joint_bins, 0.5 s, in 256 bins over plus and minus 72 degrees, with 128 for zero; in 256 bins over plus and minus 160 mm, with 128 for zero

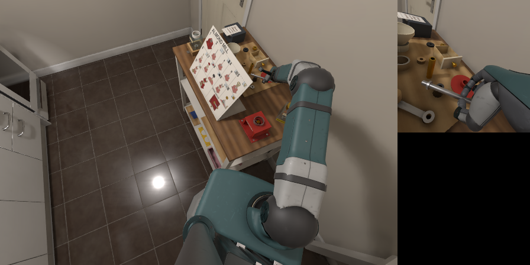R joints -7 71 66 2 26, 788 123 929, 8 28 -96, 97 -23 2, 0, tips 18 35 106, 20 55 108, 7 45 63. Torso joints 797. Base. Head 24 66. Camera -4 197 1725, 37 16 -91, 40 -92 0

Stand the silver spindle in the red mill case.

127 106 153 117 103 0 128 128 128 128 128 128 128 128 128 128 128 128 128 128 128
